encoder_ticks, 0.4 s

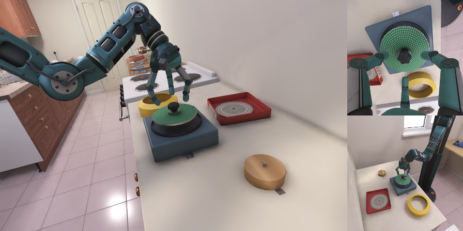R joints 22 32 90 -38 -101 -126, 500 -240 1055, 0 0 -100, 0 100 0, 82, tips 0 -50 153, 42 24 153, -42 24 153. Torso joints 813. Base. Camera 38 -553 1263, 74 51 -45, 50 -86 -15
2298,2415,3067,1621,893,611,82,0,-50,153,42,24,153,-42,24,153,813,0,0,2048

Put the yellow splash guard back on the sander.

2249,2423,3067,1667,936,529,138,0,-80,153,69,40,153,-69,40,153,813,0,0,2048
